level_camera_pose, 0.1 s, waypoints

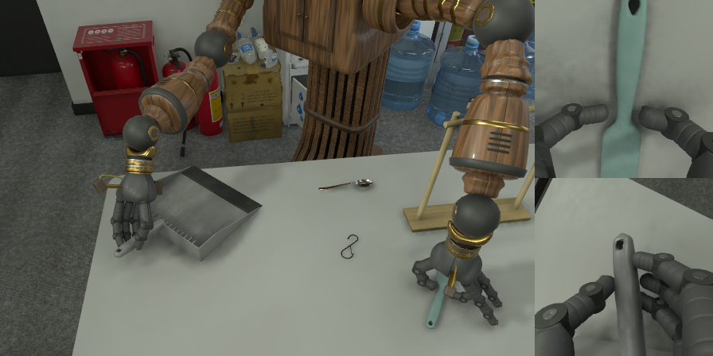R -296 781 626, -7 72 -69, -70 46 55, 22, tips 0 -17 144, 23 17 146, 0 23 146, -23 16 146. L 350 832 525, -1 100 -3, -87 0 50, 25, tips 0 22 129, 23 -103 129, 0 -21 130, -23 -103 129. Camera 1584, -1 69 72, 100 1 0
R426695407493572431430546555022t500500500i500500500m500500500r500500500 L588708381499600497413500550025t500500500i500500500m500500500r500500500

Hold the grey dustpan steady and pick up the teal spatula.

R426695407493572431430546554008t500512496i500493498m500496498r500494498 L587708381499600497413500550025
